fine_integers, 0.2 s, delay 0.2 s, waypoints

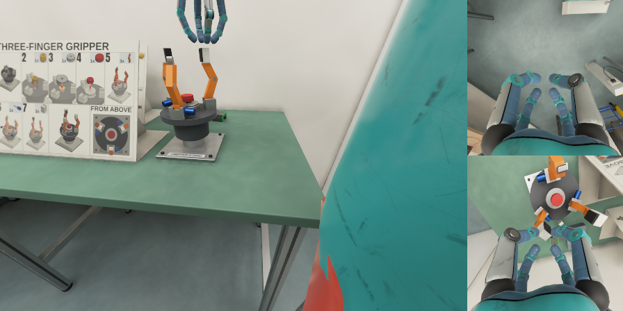R 446 -383 269, 8 -1 -100, 87 -49 7, 30, tips 0 -21 123, 22 0 123, 0 22 123, -21 0 123. L 448 395 240, -1 4 -100, -73 -68 -2, 23, tips 0 18 123, 18 0 123, 0 -18 123, -18 0 123. Base. Head -53 33. Camera 130 -71 238, 50 -67 -55, -80 -60 0
44637,-38327,26866,26695,15547,949,2980,0,-2141,12343,2162,0,12311,0,2179,12309,-2137,0,12327,44848,39510,23996,-28498,12339,366,2263,0,1776,12290,1793,0,12289,0,-1827,12312,-1804,0,12328,0,0,0,-9280,5760

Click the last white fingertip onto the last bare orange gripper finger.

44671,-38317,28220,26695,15537,945,2998,0,-2112,12259,2216,0,12287,0,2169,12313,-2183,0,12248,44830,39482,24060,-28497,12360,394,2331,0,1829,12291,1851,0,12289,0,-1934,12332,-1903,0,12320,-85,6,-14,-9139,5760
